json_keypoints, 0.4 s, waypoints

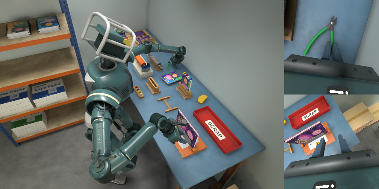R 461 -276 1057, 62 17 -76, 26 -97 -1, 40. L 426 638 837, -22 34 -91, 85 53 -1, 8. Base. Camera 326 -836 1898, -9 70 -71, 99 13 0
{"right": {"points": [385.9, -296.9, 1148.4, 453.1, -247.5, 1057.2, 468.5, -305.1, 1056.8]}, "left": {"points": [452.2, 597.6, 947.0, 437.4, 645.5, 837.1, 413.9, 630.7, 837.3]}, "base": [0.0, 0.0, 0.000]}

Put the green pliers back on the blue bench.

{"right": {"points": [385.9, -296.9, 1148.4, 453.1, -247.4, 1057.2, 468.5, -305.1, 1056.8]}, "left": {"points": [452.3, 596.8, 947.5, 442.9, 648.0, 837.5, 408.6, 626.3, 837.8]}}
